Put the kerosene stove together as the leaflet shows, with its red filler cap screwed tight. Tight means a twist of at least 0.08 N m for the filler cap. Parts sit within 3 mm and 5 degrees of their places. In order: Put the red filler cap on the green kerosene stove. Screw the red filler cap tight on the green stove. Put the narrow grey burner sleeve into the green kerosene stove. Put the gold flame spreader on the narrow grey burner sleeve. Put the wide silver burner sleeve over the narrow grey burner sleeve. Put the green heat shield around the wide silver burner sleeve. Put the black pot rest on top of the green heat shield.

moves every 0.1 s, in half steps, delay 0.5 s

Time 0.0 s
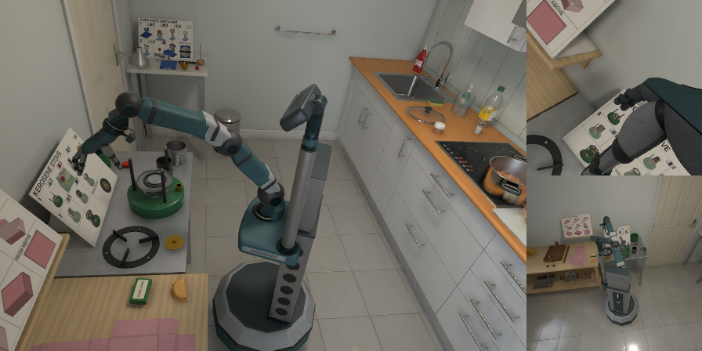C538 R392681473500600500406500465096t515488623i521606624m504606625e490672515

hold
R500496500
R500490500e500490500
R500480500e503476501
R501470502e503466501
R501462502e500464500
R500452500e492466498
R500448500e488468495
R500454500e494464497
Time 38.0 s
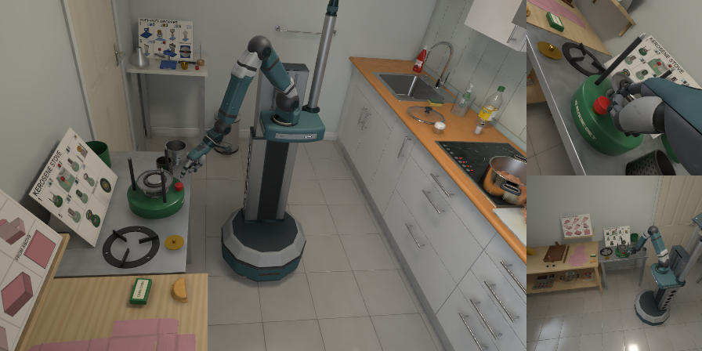C538 R452741554483598486424478439000t533578595i529610621m505540564e512617608

Rt490459497m500502504
Rt495481496i498499500m500502503
hold
R500498500t499506500i500495502
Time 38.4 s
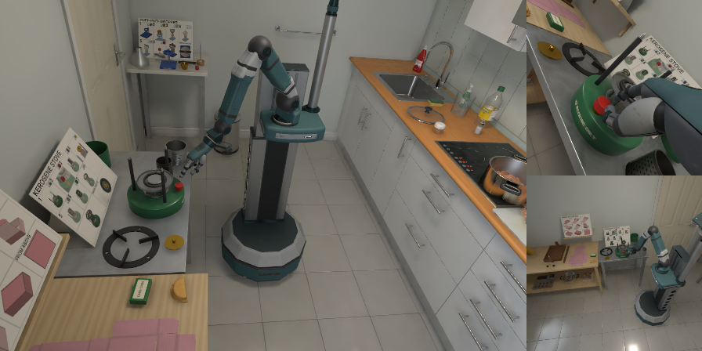C538 R452741554483598486424478439005t530555616i523610623m506541567e512617608

R499488498504496502500t500515501i500483502
R497478495510490506500
R492476486521476513500t500511500i500488500
R488480479531462521500t500511500i500492499
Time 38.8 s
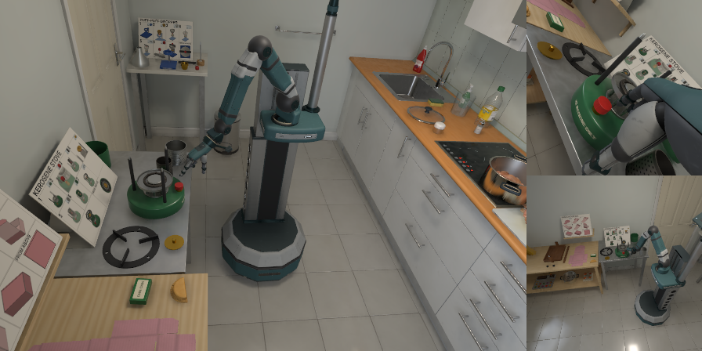C538 R452741554483598486424478439067t516492624i515606624m506543574e512617608

R488486475533456529500t500502500i500501500
R488492475532454535500t500510500i500492500m500500499
R489498476529456539500t500504500i500495500m501500500
R489500476527458542500t500503500i500496500m500500501
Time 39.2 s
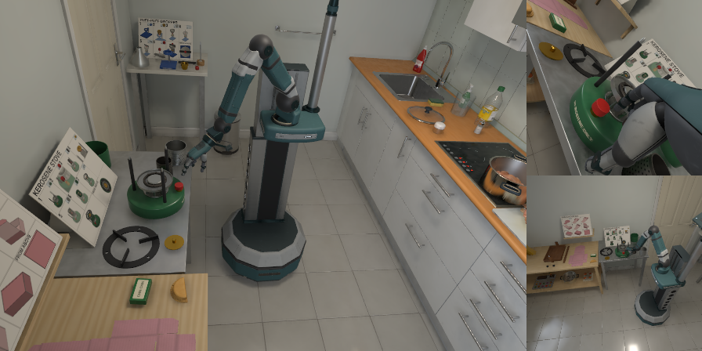C538 R451738554481598489427479435051t516502625i515591626m506544574e513616609

R488506479524460546500t500502500i500497500m500500501
R487508477522462550500t500515498i501484498m500500498
R487512477518466555500t500501500i500498500m500500499
R487516477514470557500
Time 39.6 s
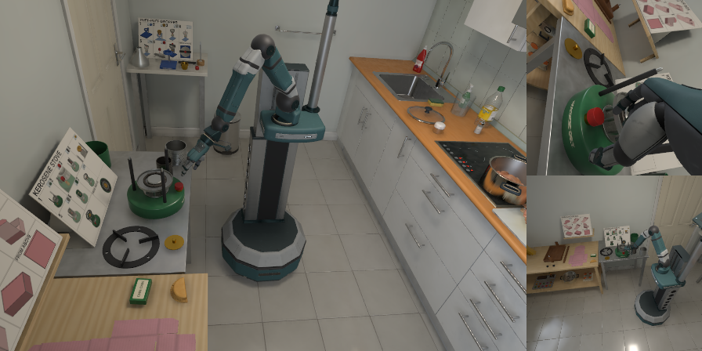C538 R448735550462592503455484412041t516509625i515586626m506544574e515616607

R489528481510478550500m500500501
R491538484506486538500
R495546491503492521500
R498546497
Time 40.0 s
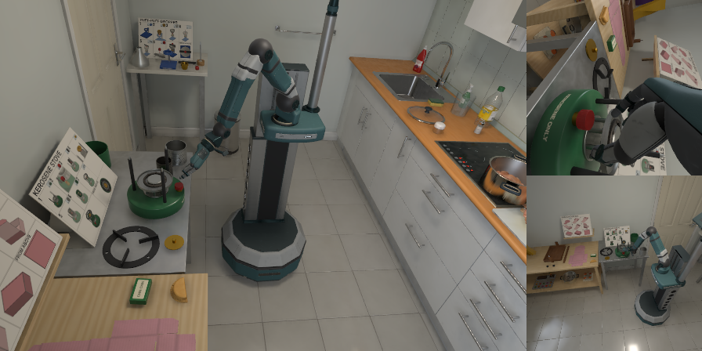C538 R443735544428569501492493401023t515520624i516573625m506544574e511622601

R500538500
R502530499
R502518499
hold
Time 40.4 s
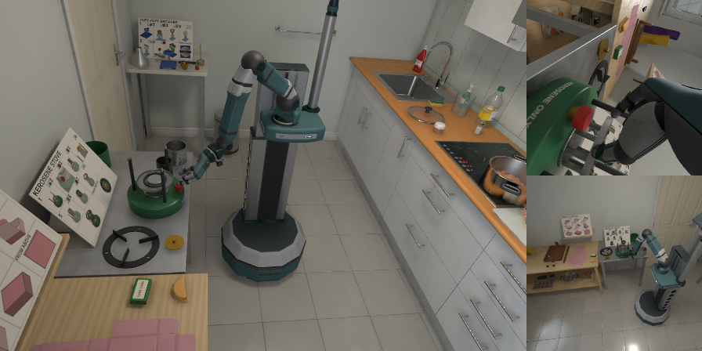C538 R440739540410544493508500400032t515514625i515579626m506544574e505630594

hold
R500498500
hold
hold
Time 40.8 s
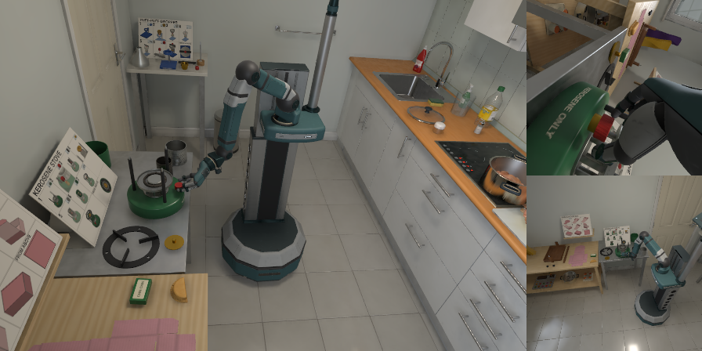C538 R440748540409541492509500400032t515514625i515579626m506544574e501638590

Rt500506500i500495500
hold
Rt500506500i500494500
Rt500505500i500494500
Rt500504500i500494500
Rt500505500i500494500
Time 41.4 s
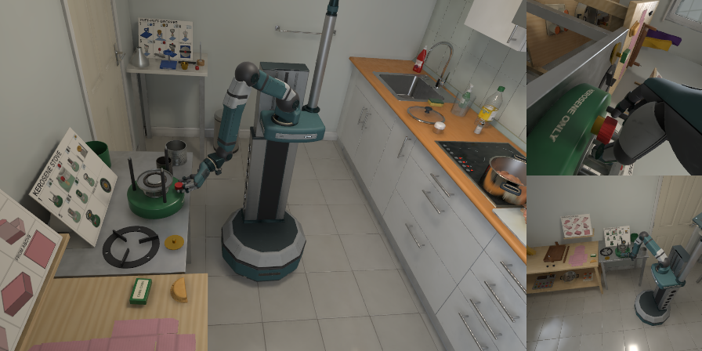C538 R440749540409541492509500400032t515514625i515579626m506544574e501639590

Rt500505500i500496500
Rt500506498i501493498
Rt501519495i503480494m500500497
Rt503531489i505469488
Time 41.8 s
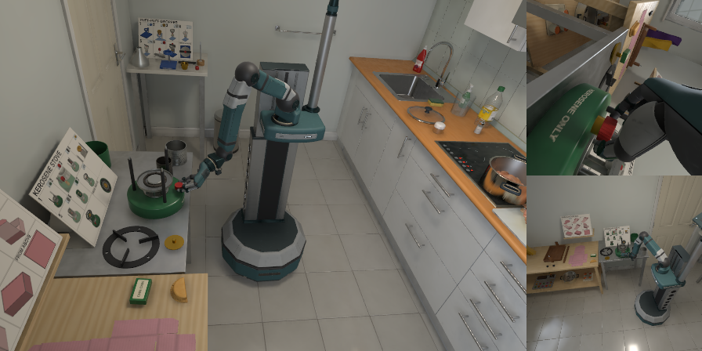C538 R440749540409541492509500400023t516520625i515573626m507544574e501639590

R500498500500502493500t503534487i505466486m500500497
R500498500501506481500t503534487m500500497
R497498499502512464500m500500497
R492492498501520449500t505534487m500500497
R490488499498528441500m500500497
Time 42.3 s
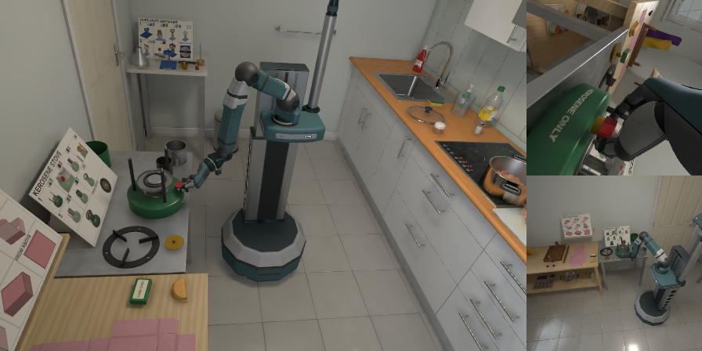C538 R440749540409541492509500400017t516524624i516568625m507544573e501639590

R489488497496534440500
R487490498490540443500t507534487m500500497
R488490500486546448500
R489492502487544457500t508534487m500500497
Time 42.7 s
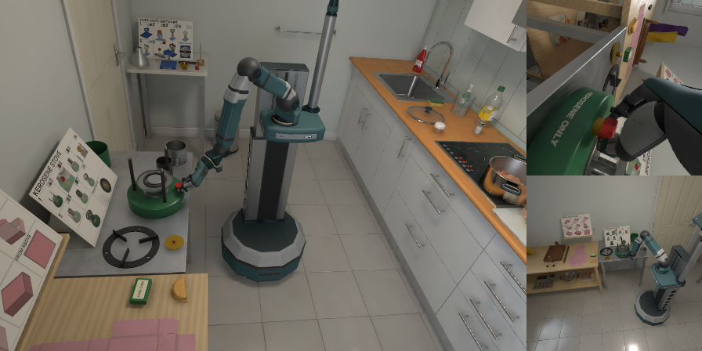C538 R440749539419558498503500400016t513525624i517568625m507544569e503635592

R492494502489534469500
R493494504492522482500
R493496504t510534487m500501499
R493498504499504498500
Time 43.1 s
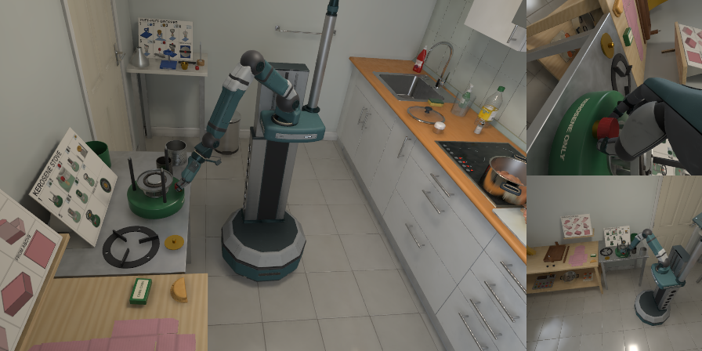C538 R440748539452587512476500403016t513525624i516568625m507544566e505629596

hold
R494498506
Rt504518495i501483495
Rt499500500i500499500
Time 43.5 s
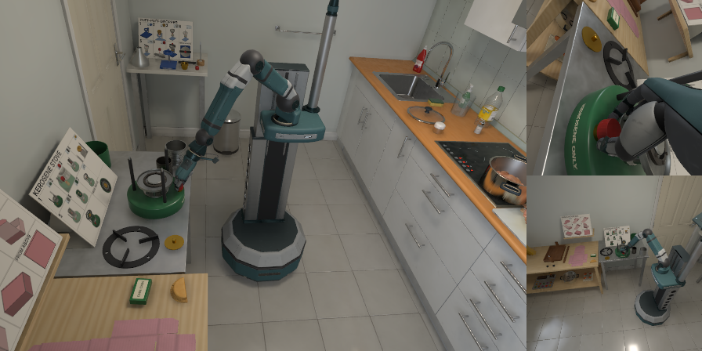C538 R440748539473595513456500410015t514525624i517567625m507544563e505629597

Rt500498500i500502500
Rt500496500i500504500
Rt501489500i500510500m500499503
Rt501489499i499512499m500499506
Rt501493500i499509500
Rt500499500i498501500m500500506
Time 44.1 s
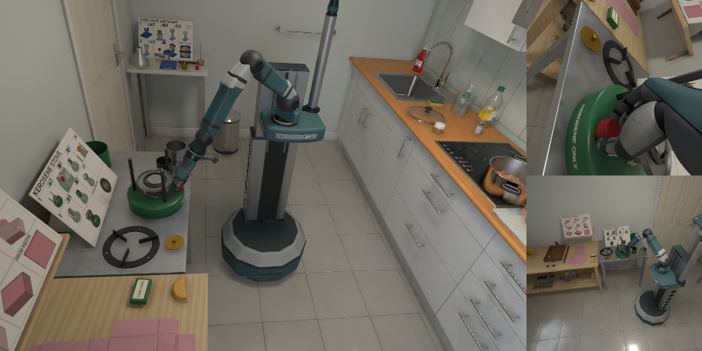C538 R440748539474595514456500410017t514524624i517568626m507545563e505629597

R500496500501498502500t500502500m500500506
R500488500502494503500t500502500
R503474501502490508500
R503460501505484513500
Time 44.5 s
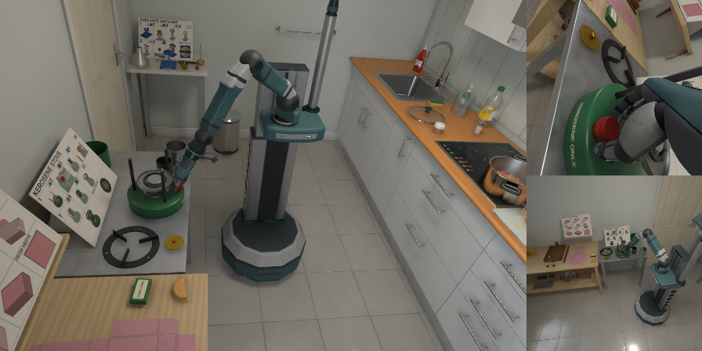C538 R439748539474596513455500411030t515515624i517577626m507544565e504629597

R503460501505484513500
R503470501503488510500
R502482499503494505500
hold
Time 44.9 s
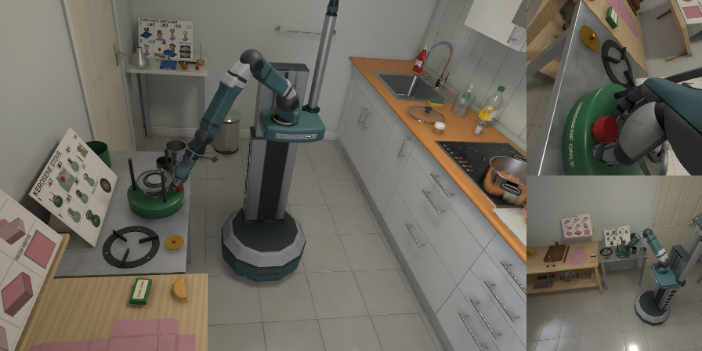C538 R439747540472595514457500410031t515515624i515579626m507543573e505628598

hold
R500500500500500500500m500500501
hold
R505500504t500488500i500512500
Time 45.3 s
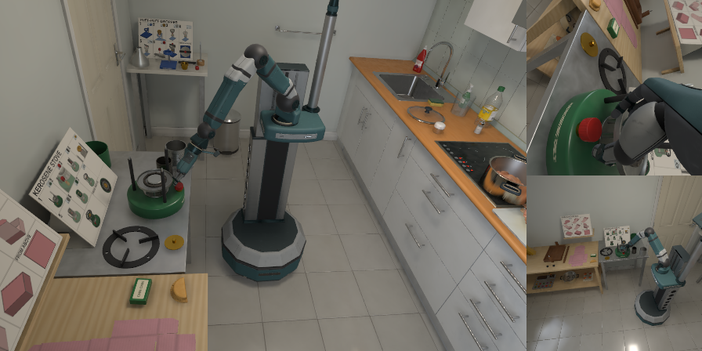C538 R439739540462592513466500406031t515515624i515578626m507544574e509623600

R511500512t500479500i500521500
R526498529499502498500
R538496550498506497500
R536496574496516493500
R521494596494530485500
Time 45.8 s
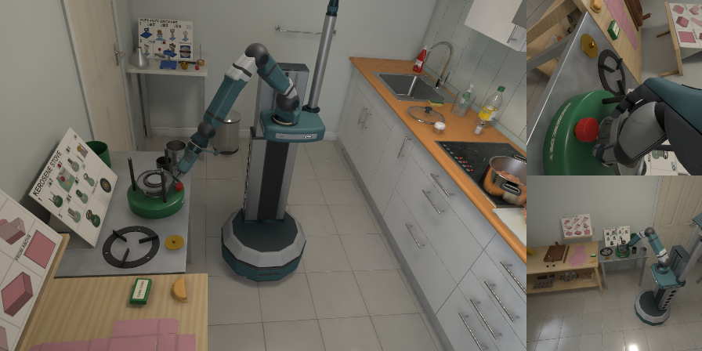C538 R439738540461591513467500405031t515515624i515579626m507543574e509623601

R498492605491542480500
R473490601487552477500
R454488593483556478500
R440488585482558480500
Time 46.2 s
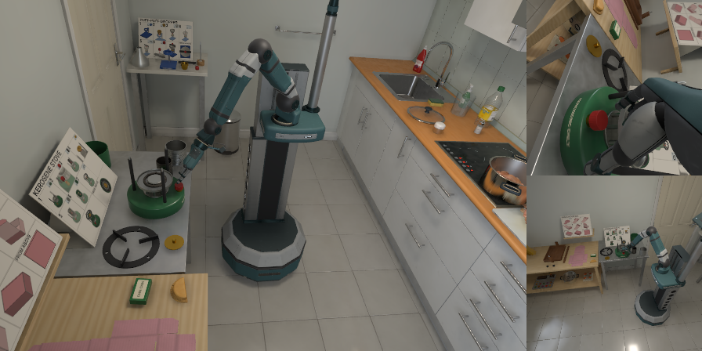C538 R446738548463592514464500407062t515494624i515600626m507543575e512619604

R423490574481556483500
R405492559480552486500
R397494538485542490500
R404494514491524496500
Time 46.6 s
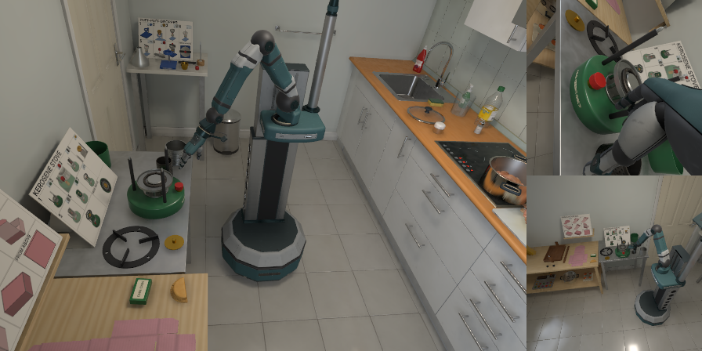C538 R445736569482597514435499424063t515494624i515600626m507543575e514614614

R425496497496512500500
R452498493498504501500
R474500494
hold
